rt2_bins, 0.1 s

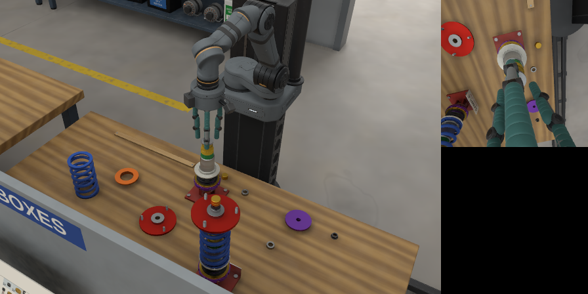R 476 97 264, 1 0 -100, -87 -50 -1, 54. Base. Camera 1411 663 1159, -67 -37 -65, -50 87 2

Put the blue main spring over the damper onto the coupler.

0 128 128 129 128 128 128 148 128 128 128
